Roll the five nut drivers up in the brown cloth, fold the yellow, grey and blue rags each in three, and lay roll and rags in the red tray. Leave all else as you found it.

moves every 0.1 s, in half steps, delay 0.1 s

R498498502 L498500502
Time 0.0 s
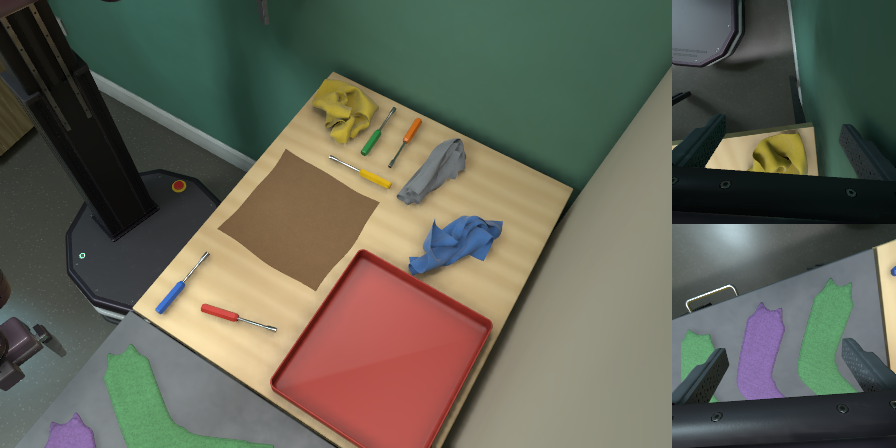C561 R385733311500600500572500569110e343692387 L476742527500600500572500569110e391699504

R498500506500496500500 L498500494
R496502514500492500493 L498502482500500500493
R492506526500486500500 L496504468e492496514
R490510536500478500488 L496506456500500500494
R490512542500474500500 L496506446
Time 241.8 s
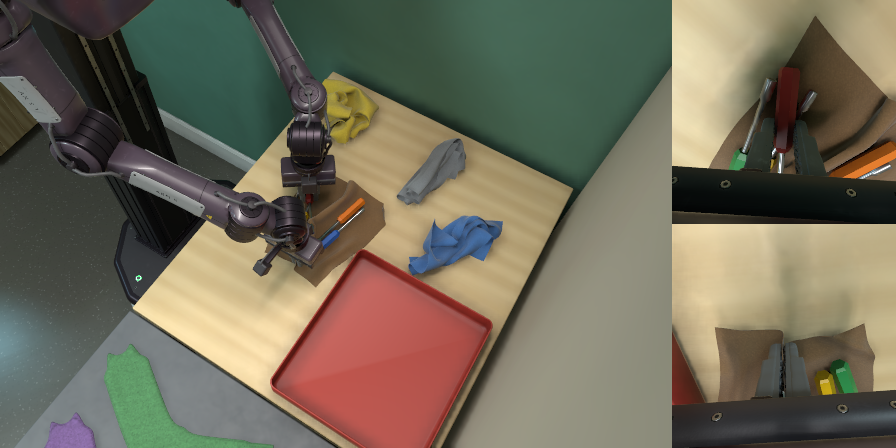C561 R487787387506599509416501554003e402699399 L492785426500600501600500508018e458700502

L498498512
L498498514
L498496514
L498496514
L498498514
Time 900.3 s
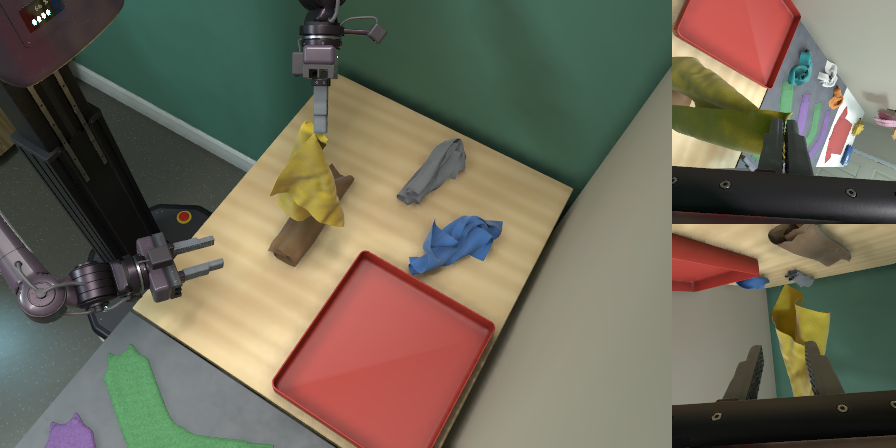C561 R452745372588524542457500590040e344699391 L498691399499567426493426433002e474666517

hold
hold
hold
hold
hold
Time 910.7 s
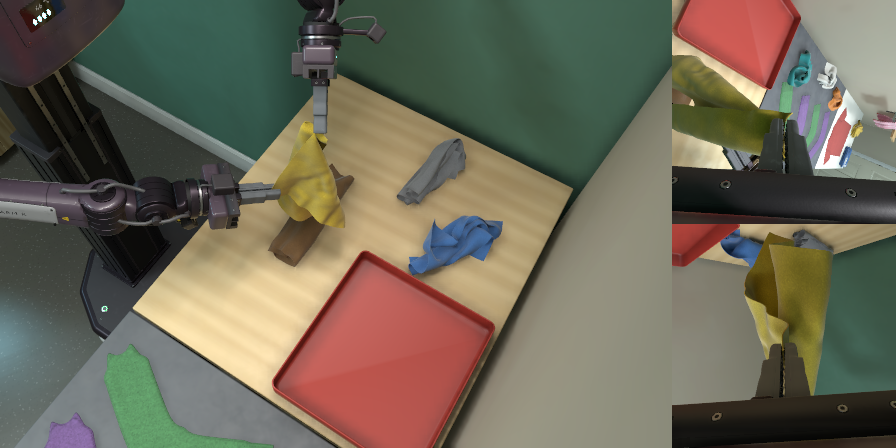C561 R479730395593526526473502596002e340697375 L498691399501567426494426433002e474667517

R484490462482498508500 L488500484502486502500
R482488456480496510500 L488502482502482502500
R482488456478496510500 L488504482502480502500
R482488456478496512500 L488506482500480502500
R482488456478496512500 L488506484500480502500
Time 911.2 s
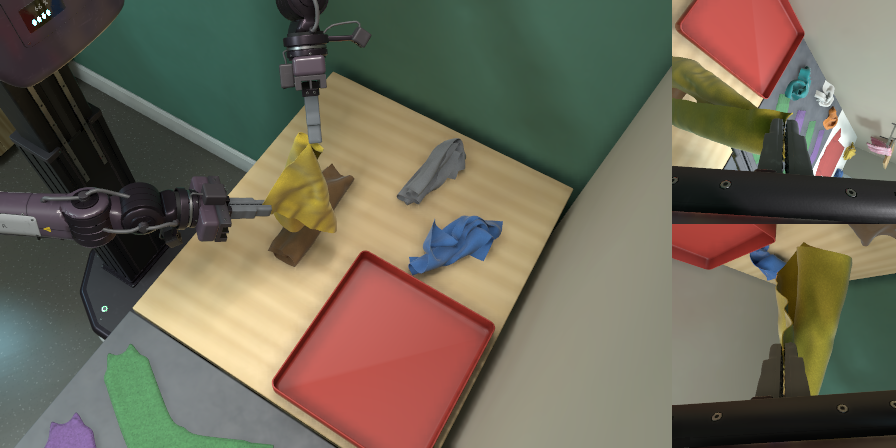C561 R475727384590538523469517594002e337695366 L496692394511568428506427432002e474669513

R482488458478496512500 L486508484502480502500
R482488458476498512500 L488508482502480502500
R482488458476498512500 L488510482502480502500
R484488458478496510500 L488510484502480504500
R484488460478496510500 L486510484502480504500
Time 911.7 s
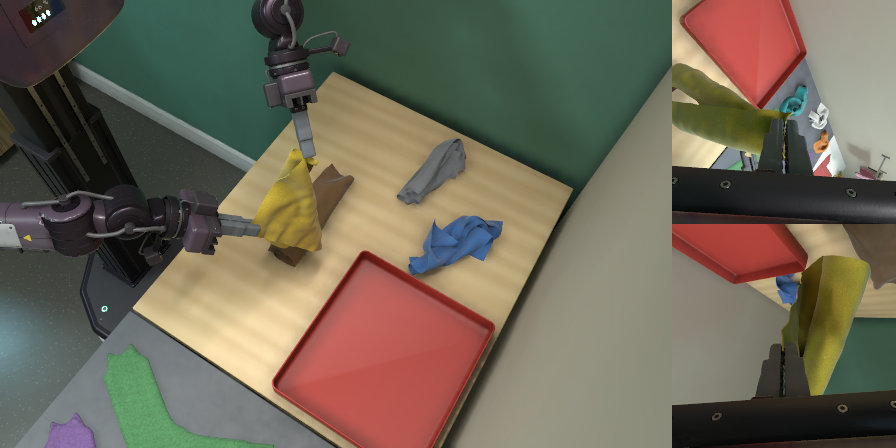C561 R471724372584552515464533587002e336691357 L493695389523570432521428434002e474674507

R484488462478496512500 L486512484502480502500
R484488462476496512500 L486512484502480502500
R484488462476496512500 L486512484502480502500
R484490464478496512500 L486514484502480502500
R484488464478496512500 L488514484502480502500
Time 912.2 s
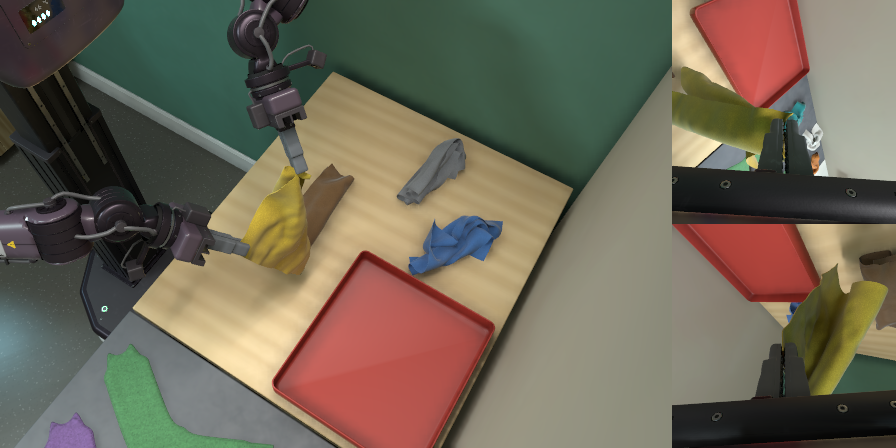C561 R467721361577563506456547577002e336687348 L490699384533572438535430438002e473679498

R484488464476496512500 L486514486502480504500
R486488466476496512500 L486516486500480504500
R486490468478496512500 L486518486500480502500
R486488468478496512500 L486520486502480502500
R486488468476496512500 L486522486502482502500
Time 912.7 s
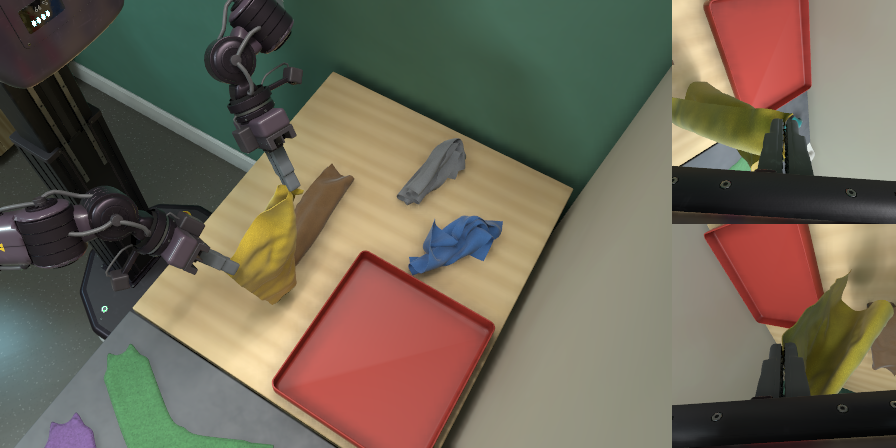C561 R464718351570571494448557564002e339684341 L487704380542573447548432445002e470684489

R486490466476496512500 L484522486502480502500
R486490468478496510500 L484522486502480502500
R486488470478498510500 L484524486500480504500
R488488474478498512500 L486522488500482502500
R490490478480496512500 L488520490502484502500
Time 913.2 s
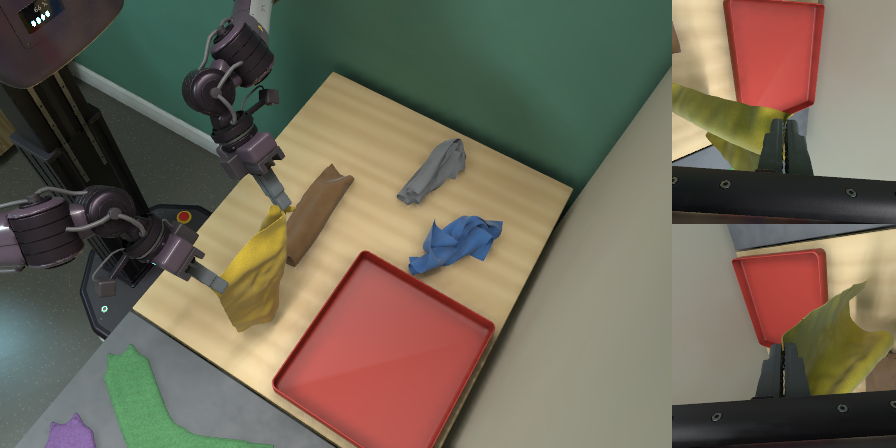C561 R460716341563575480440563549002e341680336 L483711375549575456560434454002e468686482

R492492482486498508500 L492516492500488502500
R494494488490500504500 L492512496500490502500
R496496496494500502500
L496500502
hold
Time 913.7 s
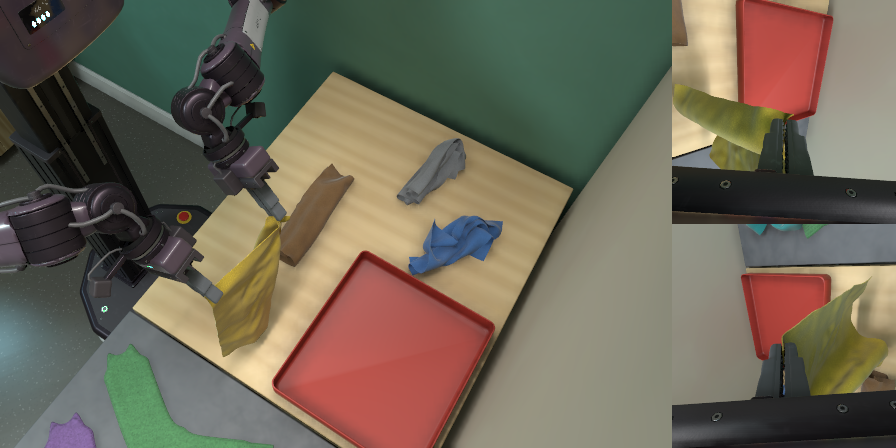C561 R459714337559576473436564541002e343680334 L482714373552576462565436459002e467687477

hold
hold
hold
L500500504
R500500506 L502502506
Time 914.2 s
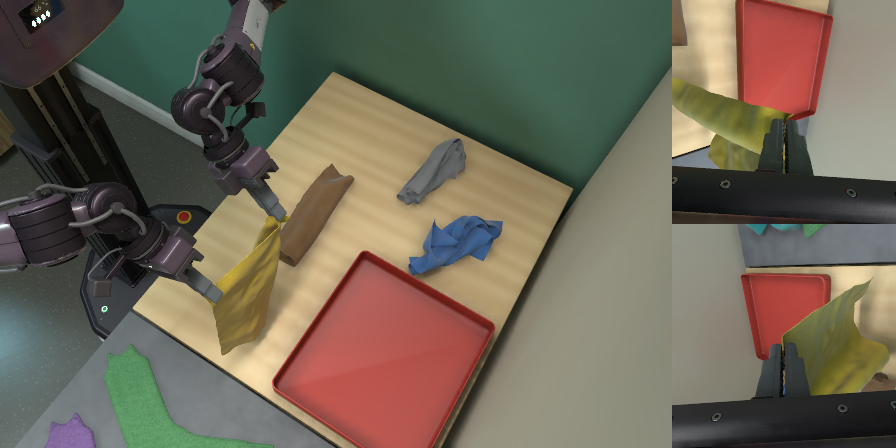C561 R459714337559576473436564541002e343680334 L482714373552576462564436459002e468687477

hold
R500498504 L500500504
hold
hold
hold
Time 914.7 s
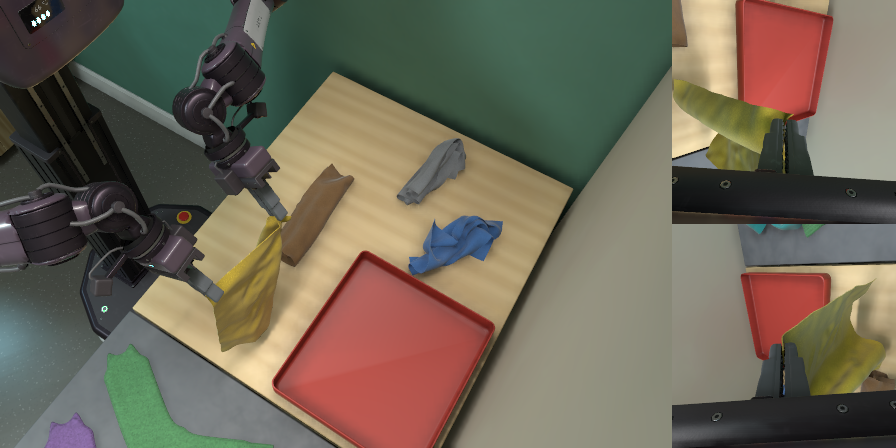C561 R459714338559576473436564541002e344680334 L482714373552576461564436459002e468686477

hold
hold
hold
hold
hold
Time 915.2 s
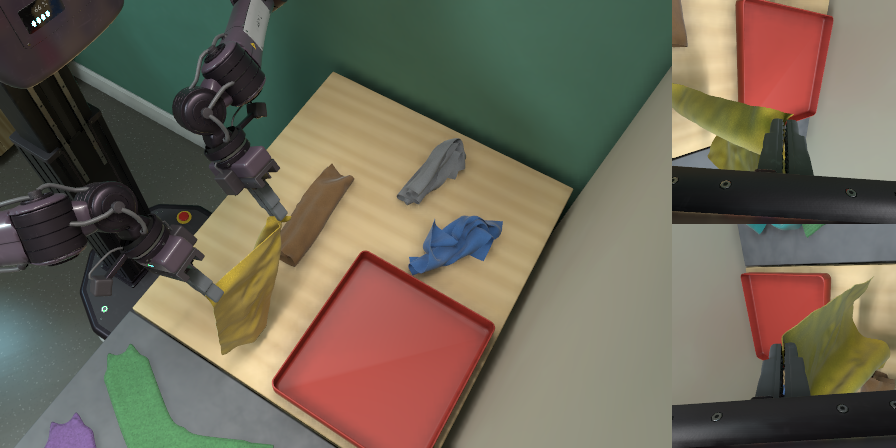C561 R459714338559576473436564541002e344680334 L482714373552576461564436459002e468686477

hold
hold
hold
hold
hold
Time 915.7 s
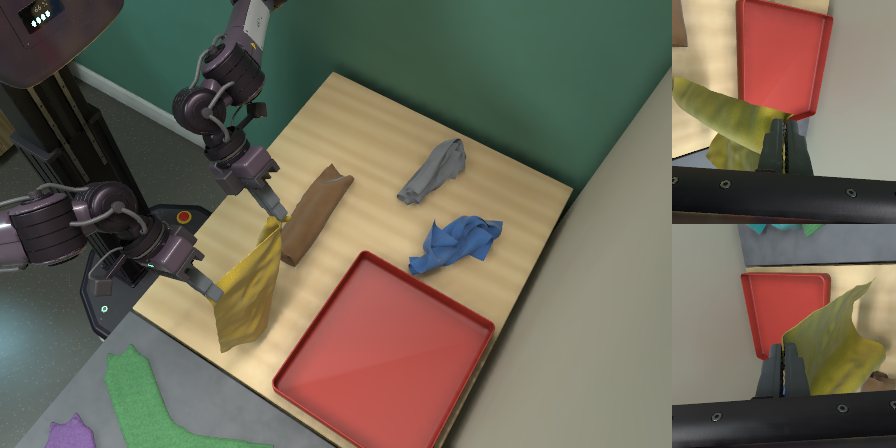C561 R459714338559576473436564541002e344680334 L482714373552576461564436459002e468686477

hold
hold
hold
hold
hold
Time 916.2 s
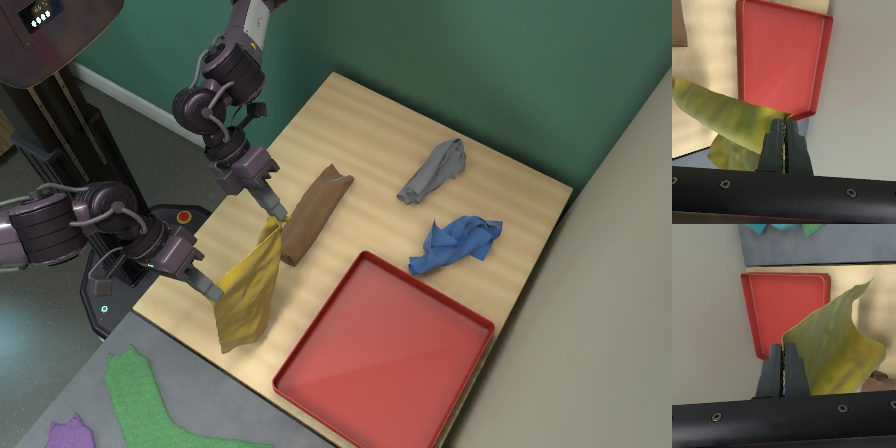C561 R459714338559576473436564541002e344680334 L482714373552576461564436459002e468686477

hold
hold
hold
hold
hold
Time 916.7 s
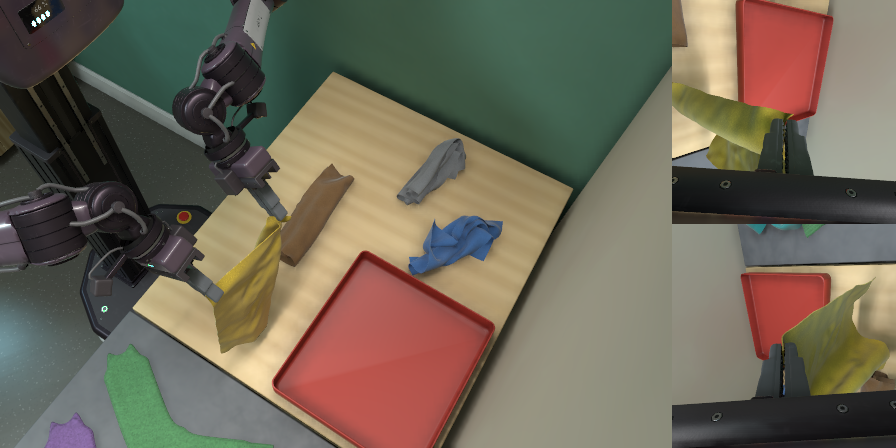C561 R459714338559576473436564541002e344680334 L482714373552576461564436459002e468686477

hold
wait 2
Le496504510
hold
Le494504516
hold
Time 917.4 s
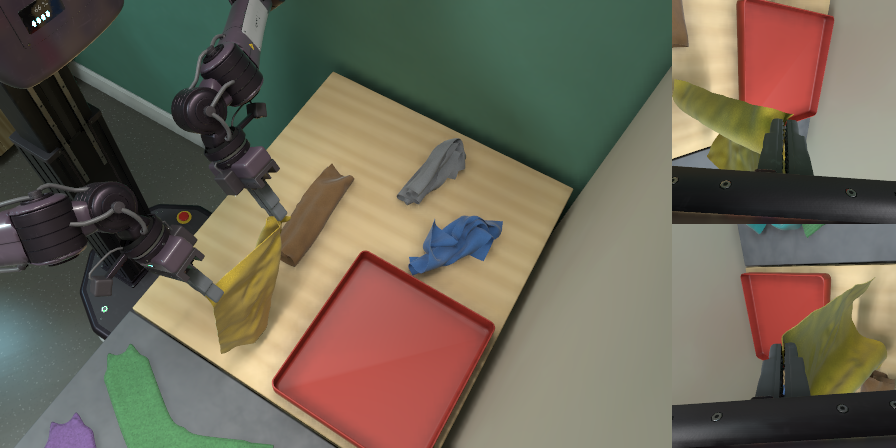C561 R459714338559576473436564542002e344680334 L482714373552576461564436459002e467687479

Le496504514
hold
Le496504510
hold
hold
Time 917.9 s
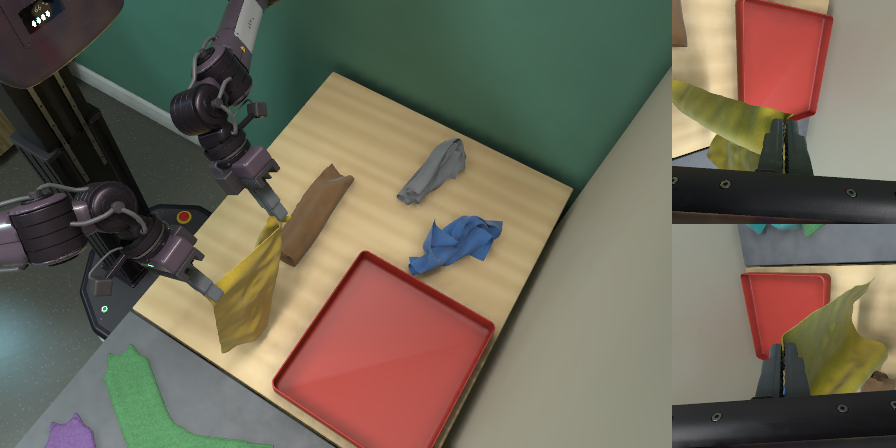C561 R459714338559576473436564541002e344680334 L482715373551577462565436459002e466688482

R500500502500498500500 L500500502500498500500
R500504502 L500504502504496500500
R500506500502498502500 L502506502508496500500
R500508500504498504500 L502506502508496500500
R502510498504498504500 L502508502510494502500
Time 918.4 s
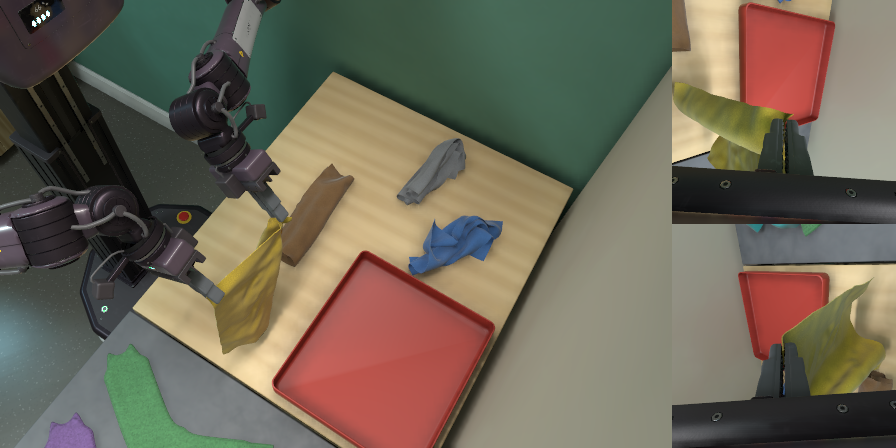C561 R460716338558577475434563541002e344680334 L483716373553578466565437458002e465688481

R502510498504498502500 L502508502512492502500
R502510498506498502500 L502510502512492500500
R500510498506498502500 L504508502510492500500e504496478
R500510498504498502500 L504508502510492500500e500498478
R500510500504498504500 L504510504512494500500e498498476
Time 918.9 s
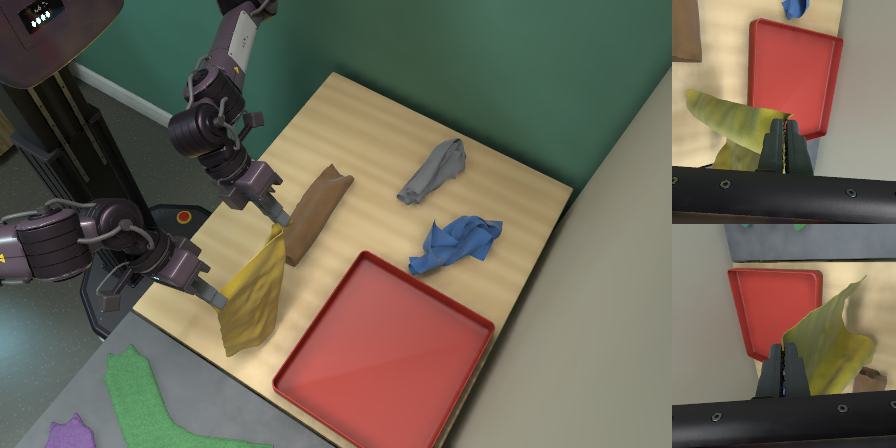C561 R460719336557580480432559543002e346681335 L483718373553582477569443456002e463689475

R502508500504498504500 L504508504512494500500e496500476
R502508498 L502508504510494500500
R500506498502498502500 L502504504506494500500
R498504500 L502502504504496500500
hold
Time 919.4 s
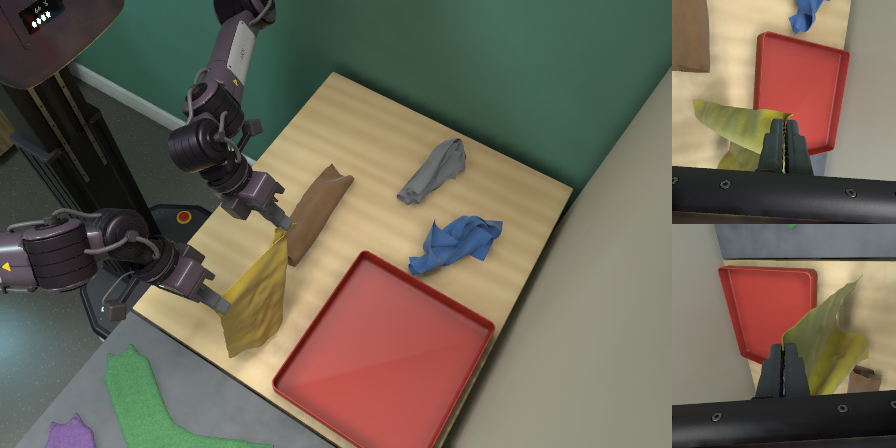C561 R461722336555582484430556544002e347682335 L484721373554583487572447455002e463689469

hold
hold
R498498500
hold
hold
hold
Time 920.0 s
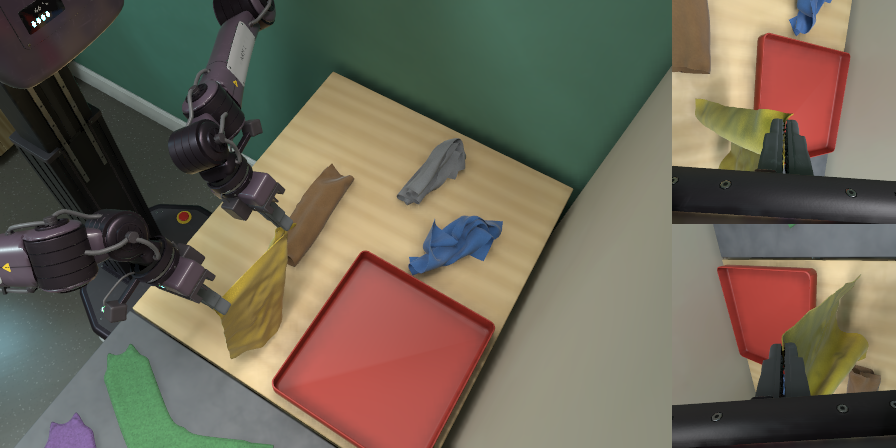C561 R461722336555582484430556544002e348682335 L484721373554583487572447455002e463689469

hold
hold
hold
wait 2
R492500504500502502500 L496502508502500500500
R486502508 L490506512
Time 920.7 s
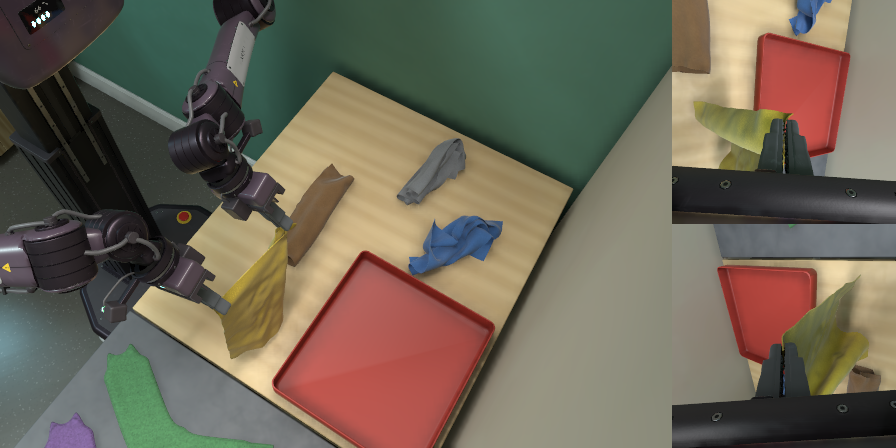C561 R461722336555582484430556544002e348682335 L484721373554583487572447455002e463689469

R480506512500500504500 L482508516502498502500
R476510516502500506500 L478510518504498504500e498502506
R472514520504500506500 L474514520504500504500e500500506
R472516520504500506500 L474516522504500504500e500500508
R472516520504502506500 L474518522504500504500e498502508
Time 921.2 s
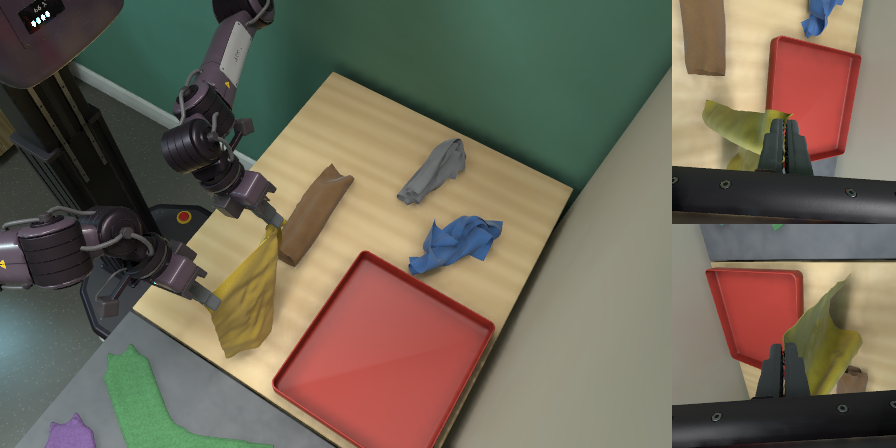C561 R456724339552584486428552545002e345682336 L479723376552585490573450454002e462690470

R472516520502502506500 L474518522504500504500
R472518520502500506500 L474518520504500504500
R472518520504500506500 L474518520504500504500
R472518518504500508500 L474518520504498506500e494504504
R474520518504500508500e498508510 L474520520506498508500
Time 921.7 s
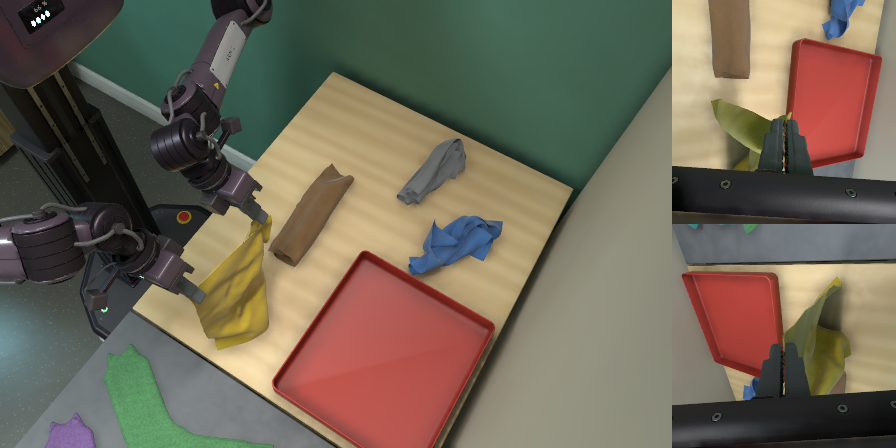C561 R449729344547587488426547548002e341681337 L472729380548587493575455452002e461691473

R474522520506500510500 L476522520506500508500
R474522518506500510500 L476522520506500508500
R476520518506500508500 L476522520504500508500
R476522518506500508500 L476522518504500506500
R476522516504500510500 L478522518506500506500
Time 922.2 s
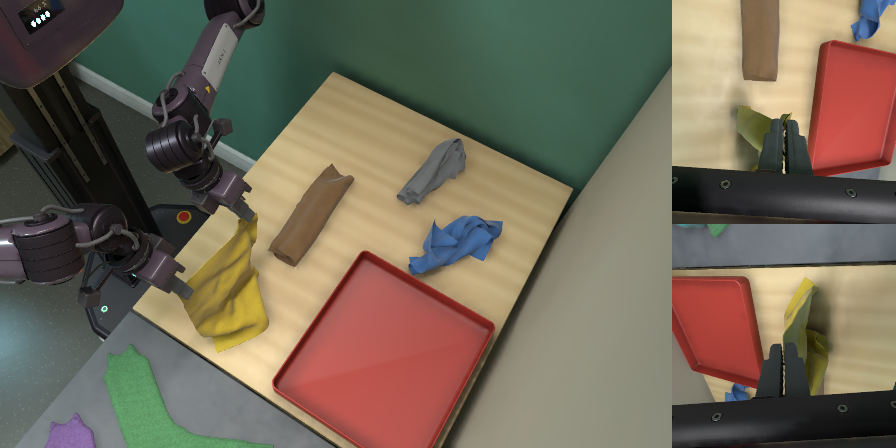C561 R442735348540591493422538550002e339682339 L465735385541591497578463450002e457693475

R478520516504500508500 L480520516506500506500
R484516512504500506500 L484516514504500506500
R488512508 L490510510
R494504506500500502500 L494504506
hold
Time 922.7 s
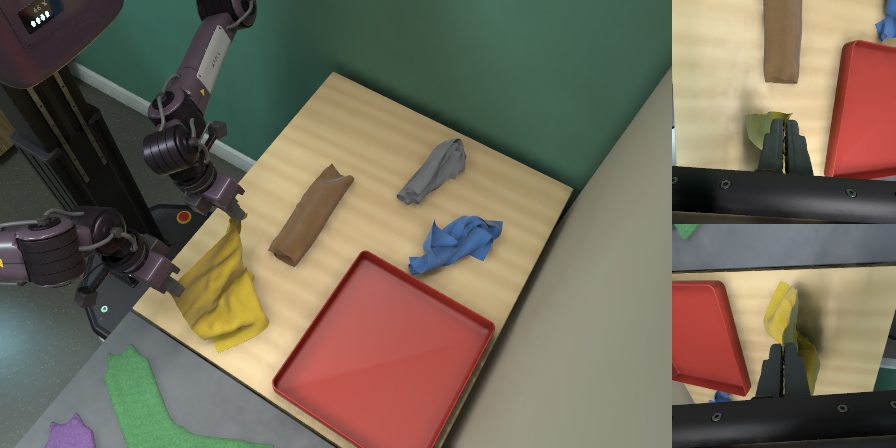C561 R437741351535594497420531551002e338683340 L460740388537593500580469449002e453695477

hold
hold
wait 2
R496504504500500502500 L496504506502498502500
R492510506502500502500 L492510508
R488516510502500504500 L488516510502500502500
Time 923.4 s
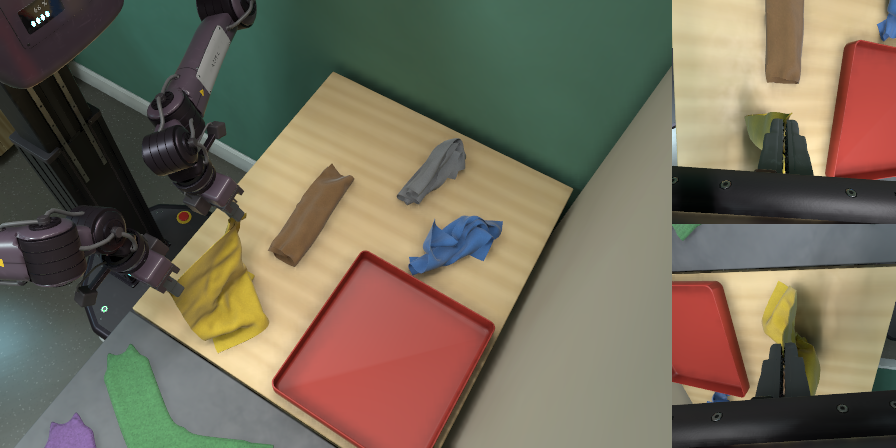C561 R437741351534594497420531551002e338683340 L460740388536593501581469449002e453695477

R484520512502500504500 L486520512504500504500
R482524516504500504500 L482524516506500504500
R480526516504500506500 L480526516506500504500
R480528514502500506500 L480526514504500506500
R482528514502500506500 L482526514504498506500
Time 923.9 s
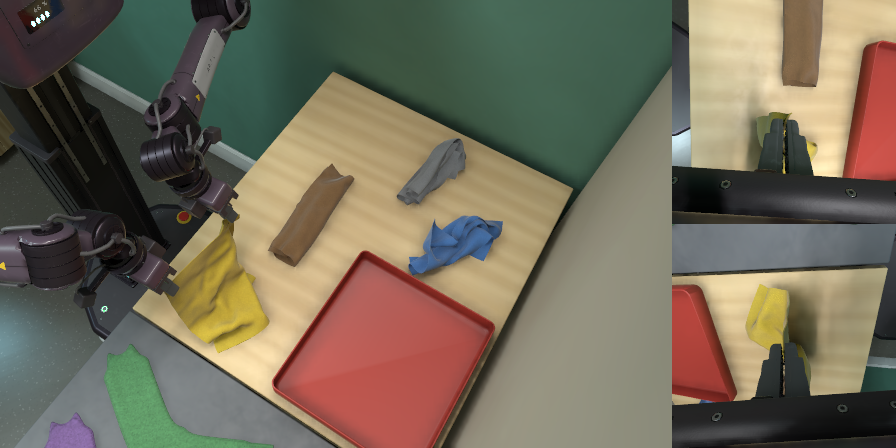C561 R432747354530595500418526552002e336683341 L456746391533594505582474448002e450697478

R482528514504500506500 L484528514504498504500
R484528514504500506500 L484528512504500504500
R484530514502500504500 L484530512506500504500
R484530512502500504500 L484528512
R484530512502500504500 L484528512504500502500
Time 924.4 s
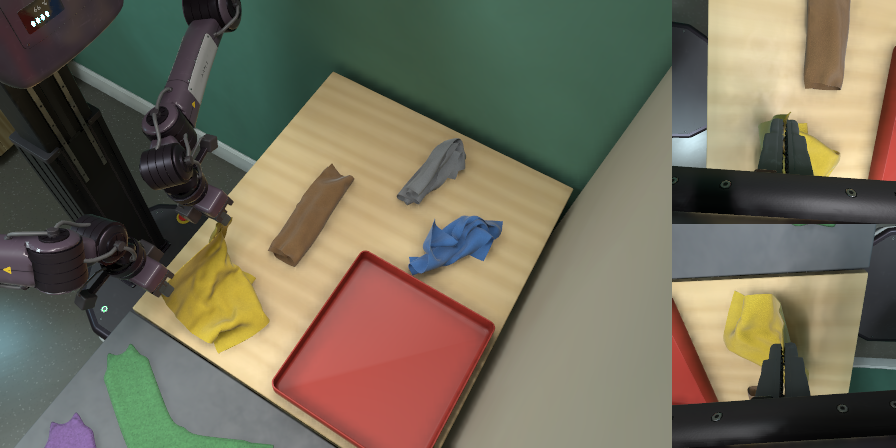C561 R428756357525597502417520553002e335683343 L451754394528595509583480448002e446698478

R486530512502500504500 L486530512504500504500
R486530512502500502500 L486532512504500504500
R486530512502500502500 L486530512504500502500
R488528510502500504500 L488528510
R490526510 L490526510502500502500
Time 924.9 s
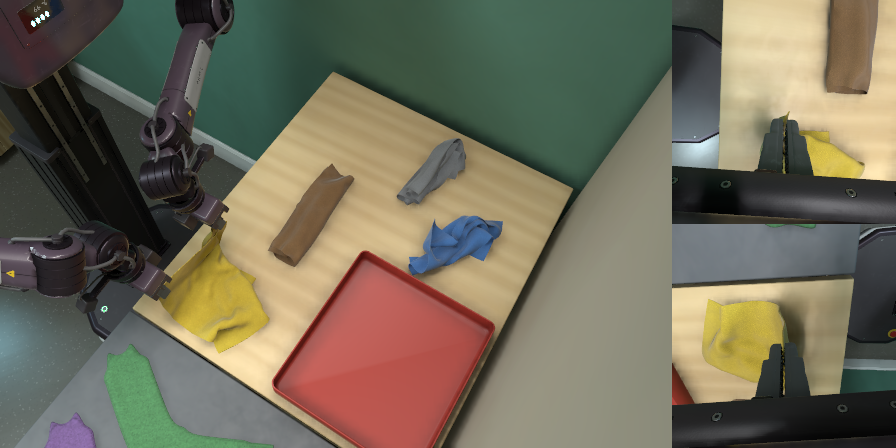C561 R424764360522597505417516553002e333683344 L447763396526596513583484447002e442699478

R492520508502500502500 L490520508
R494514506 L494514506502498502500
R496506504 L496506504
hold
hold
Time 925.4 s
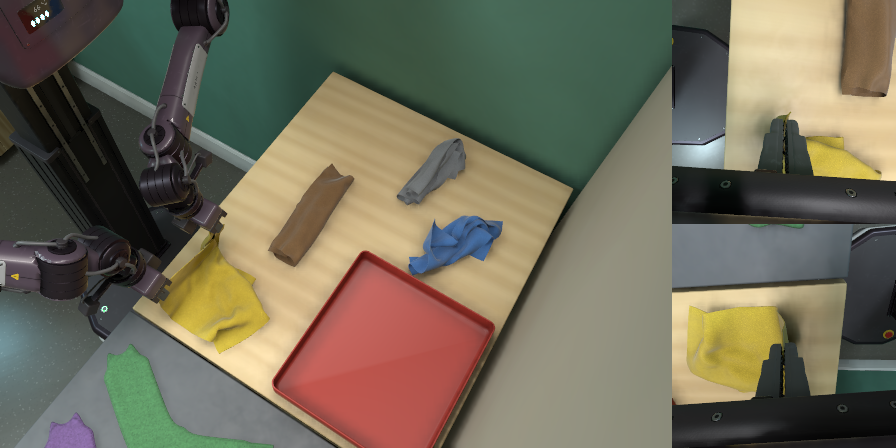C561 R422770361520598506416514553002e333684345 L445768397525596515584487448002e440700478

hold
R496504504500500502500 L498504504
R494508506 L496508506500502502500
R490512508500500504500 L490512510500502504500
R486516512 L488514512500500504500
R486518512500502504500 L484518512500500504500
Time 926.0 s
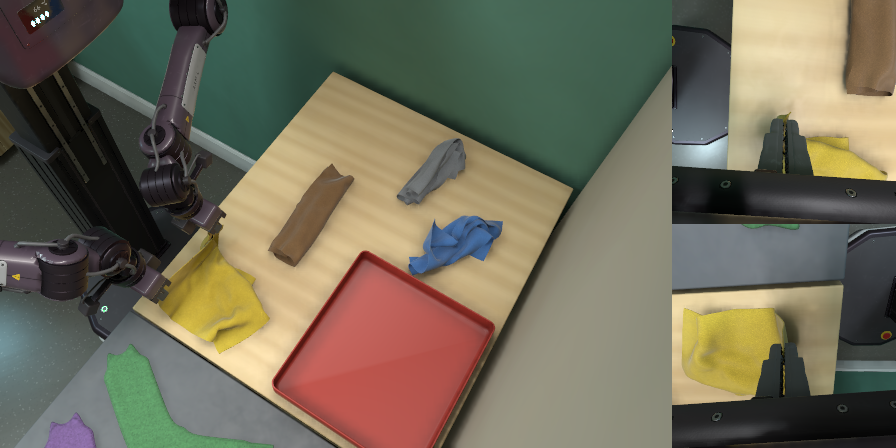C561 R421771362518598506416512553002e333684345 L444770398523596515584488447002e439700478

R484520512500502506500 L484520512500500506500
R484522514502500506500 L484520512500500506500
R484522514502500506500 L484520512500502506500
R486518512500500506500 L486518512500502506500
R486516510500500504500 L486516512
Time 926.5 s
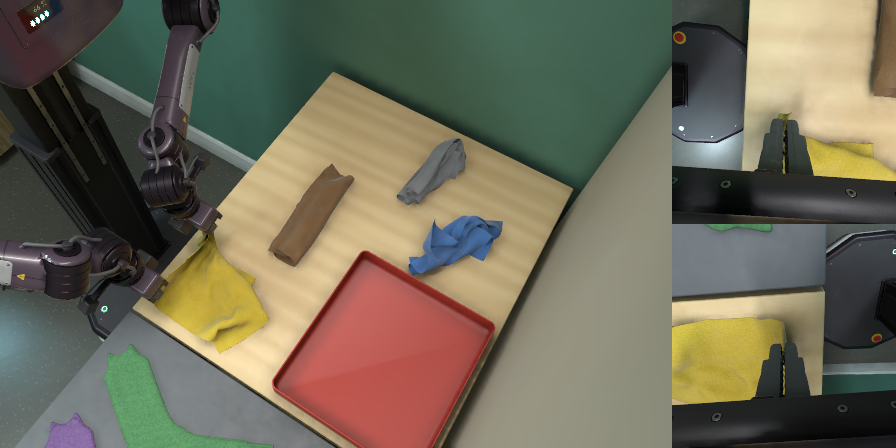C561 R417777365513599507416508554002e334686347 L440775401519597515584492446002e435701480

R488514508500500502500 L488512508500500504500
R490510508500500502500 L492508506
R496504504500500502500 L496504504
hold
hold
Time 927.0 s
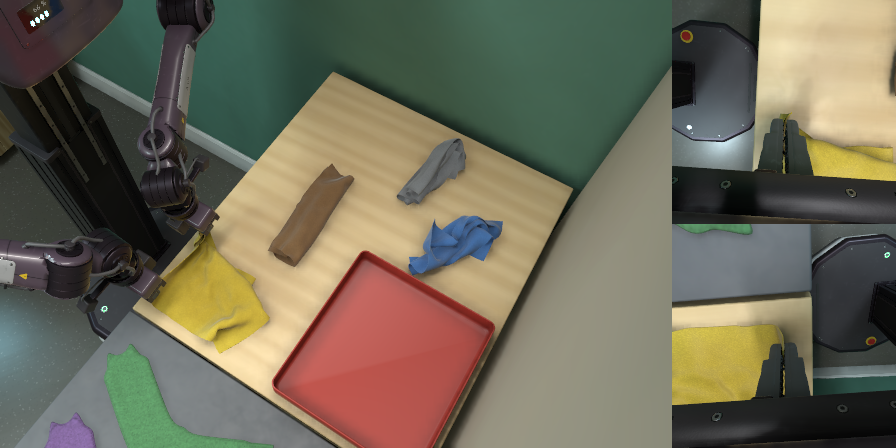C561 R414781366511599507416505554002e334686348 L438778402516598515584495446002e433701481

hold
L500500504
L498504504
L498504502
L498504500
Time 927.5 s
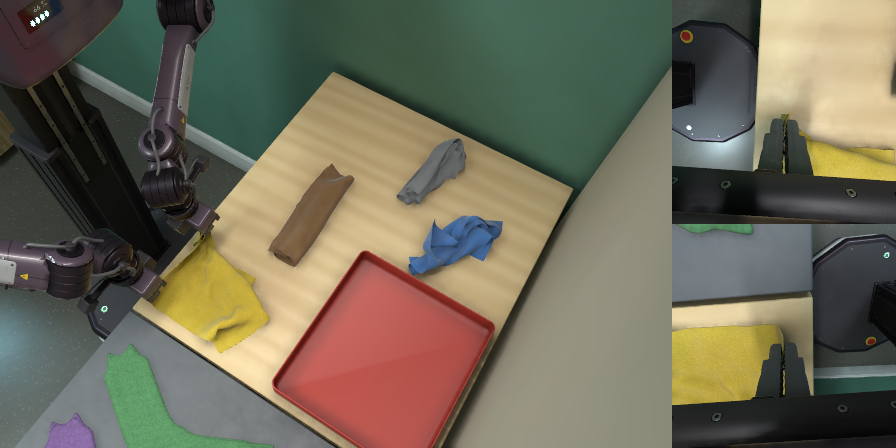C561 R415781366511599507416505554002e334686348 L438779402516598515584495446002e433701481

L498504500
L498504502
L500502502498498502500
hold
L500498504500500500500
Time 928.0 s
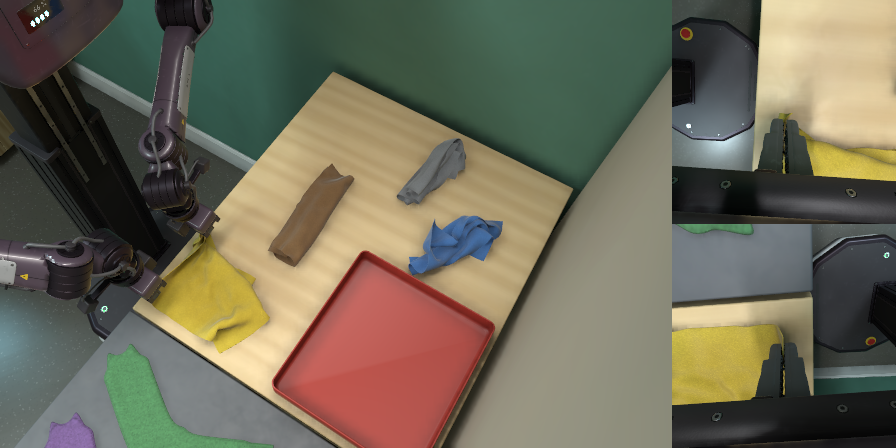C561 R415781366511599507416505554002e334686348 L437780402515598515585495447002e432701481

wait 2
L498500502500500500510
L498500502500500500505
L500500502500500500508
hold
L500498502500500500506
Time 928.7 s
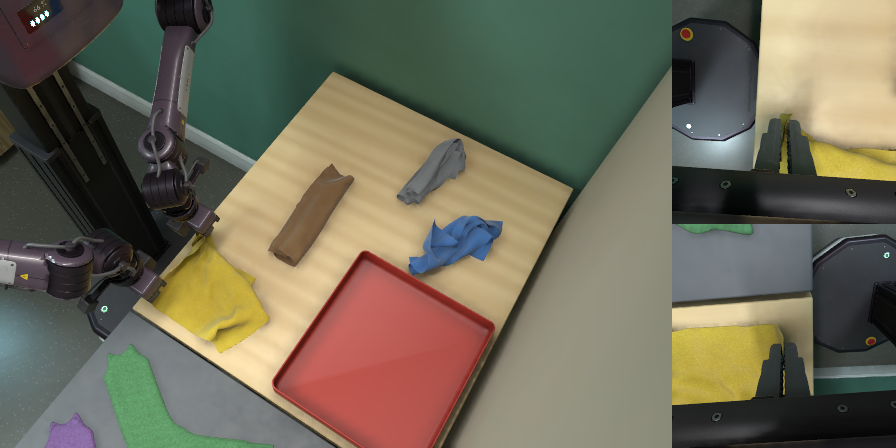C561 R415781366511599507416505554002e334686348 L437780402515598515584495447006e432701481

L498498502
hold
hold
L500500502
hold
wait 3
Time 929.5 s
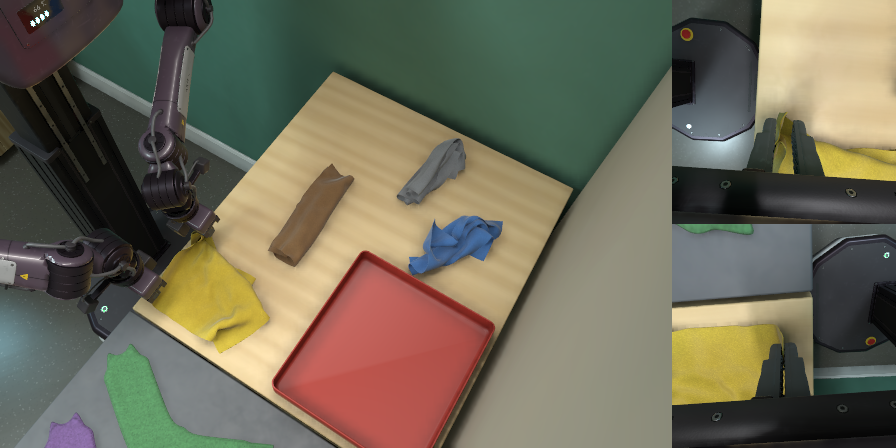C561 R415781366511599507416505554002e334686348 L437780402515598515584495447015e432701480

hold
L500500502496500500500
L500500502494500502500
L500500504490502506500
L500500504486502508500
L500502506486502510500
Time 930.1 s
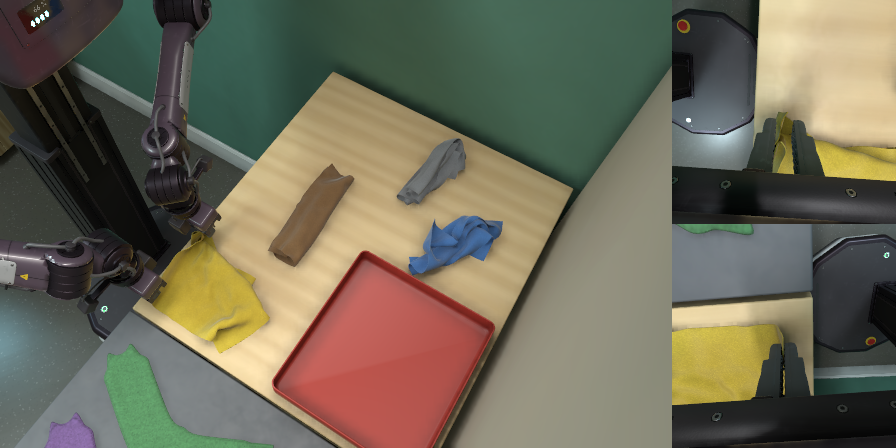C561 R415781366511599507416505554002e334686348 L437780402512599509584495446015e431701483

L502502506484500510503
L502504504484500510500
L500504504484502510500
L500502504484502510500
L502502506484502510500
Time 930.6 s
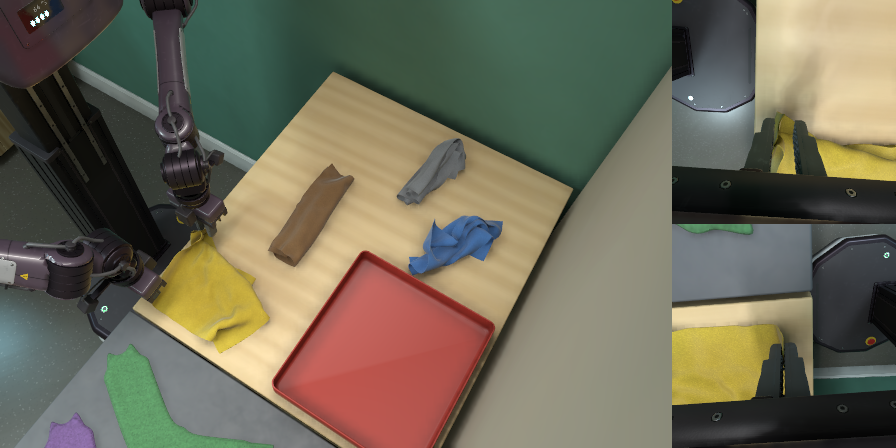C561 R415781366511599507416505554002e334686348 L438781403503600495584495446018e422701491

L502502504484500510500
L502502504484500510500
L500502504484502508500
L500502504486500508500
L500500504488500506500
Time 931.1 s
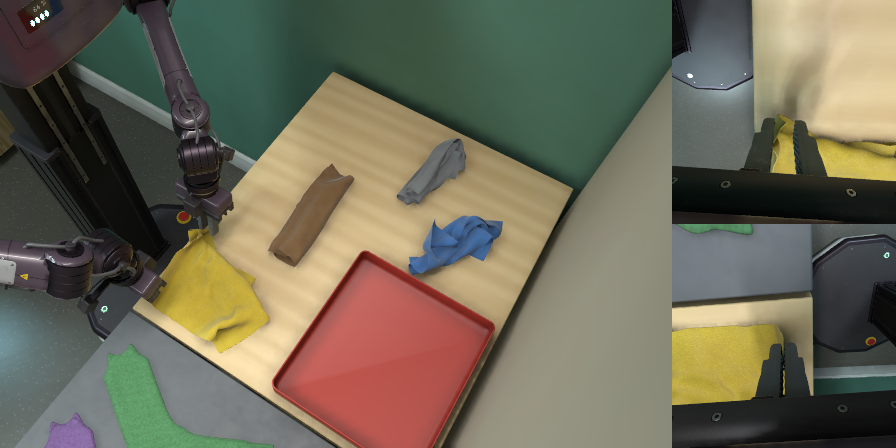C561 R415781366511599507416505554002e334686348 L438782403494598480584494446018e411699494

L500500504492500504500
L500500502496500502500
hold
hold
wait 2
L498500500
